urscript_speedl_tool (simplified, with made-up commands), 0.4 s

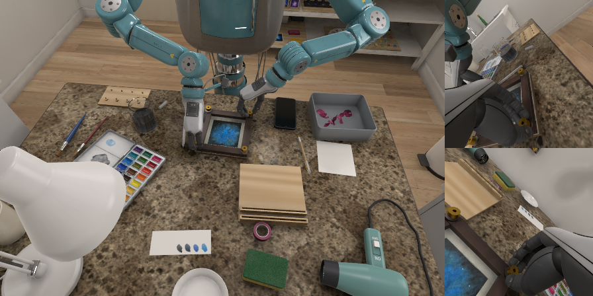R -74 624 497, 0 100 0, -11 0 -99, 12, tips 15 32 124, 24 60 126, 7 59 125. L 90 624 624, 0 100 1, 97 0 23, 12, tips 16 -33 125, 24 -59 126, 7 -60 126. Base. Camera 672, 0 80 60, 100 0 0

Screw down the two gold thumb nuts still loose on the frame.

right: speedl(in_tool([0.001, 0.001, 0.001, 0.00, 0.00, 0.82]), a=5)
right: rq_move(255)
right: set_thumb([0.005, 0.032, -0.011])
right: set_index([-0.003, -0.021, -0.006])
right: set_middle([-0.002, -0.012, -0.007])
left: speedl(in_tool([-0.001, 0.001, -0.001, -0.01, 0.00, 0.81]), a=5)
left: rq_move(255)
left: set_thumb([0.003, -0.042, -0.016])
left: set_index([-0.004, 0.014, -0.007])
left: set_middle([-0.003, 0.023, -0.009])
set_base([0.000, 0.000, 0.000])
